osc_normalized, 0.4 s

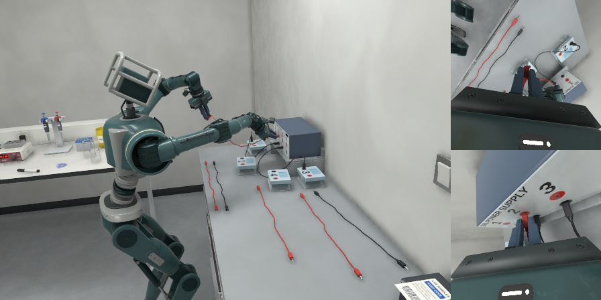R 746 48 157, 78 22 -59, -22 -78 -58, 11. L 415 144 294, 32 7 -95, 91 26 33, 11. Base. Camera -166 -1569 765, 34 88 -34, 92 -38 -6

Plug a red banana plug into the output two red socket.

[0.055, -0.019, 0.006, -0.003, -0.011, -0.012, 1.00, 0.000, 0.000, 0.000, 0.000, 0.000, 0.000, 1.00, 0.000, 0.000, 0.000]
